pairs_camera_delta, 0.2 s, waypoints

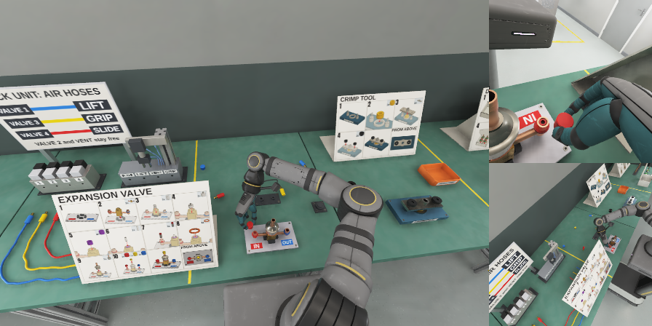R 18 209 726, 26 86 44, -79 45 -42, 9, tips 13 25 104, 13 55 105, 5 38 54. Base. Camera 740, 0 -69 -72

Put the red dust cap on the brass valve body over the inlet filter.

position x=+1 y=+0 z=-1 rotation rx=+0.1 ry=+0.0 rz=+0.0 grip=-9 thumb thumb_x=-1 thumb_y=+5 thumb_z=-2 index index_x=+1 index_y=-5 index_z=-2 middle middle_x=+0 middle_y=+0 middle_z=+0 | base forward=-21 left=-15 turn_left=+0.0
